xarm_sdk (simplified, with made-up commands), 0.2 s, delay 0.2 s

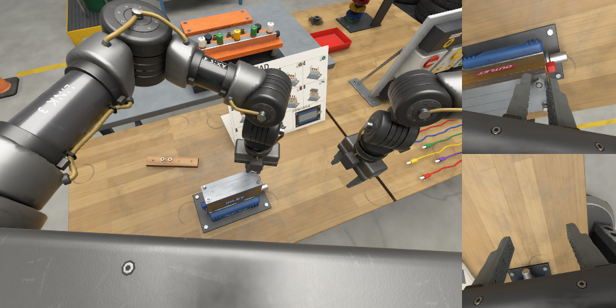R 398 -310 185, 0 1 -100, -92 -39 -1, 68. L 399 -49 179, 0 0 -100, -6 -100 0, 21. Base. Head 3 60. Camera 117 2 757, 50 3 -87, 5 -100 0
right.set_servo_cartesian([398.1, -310.5, 184.8, -179.6, 0.3, -66.9])
right.set_gripper_position(524)
left.set_servo_cartesian([399.4, -49.5, 179.4, 180.0, -0.1, -3.5])
left.set_gripper_position(162)
base.move(0.0, 0.0, 0.0)
head.move(2.8, 60.2)

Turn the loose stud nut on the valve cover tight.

right.set_servo_cartesian([397.7, -310.0, 184.4, -179.6, 0.3, -66.9])
left.set_servo_cartesian([399.3, -49.7, 178.8, 179.7, -0.1, 54.0])
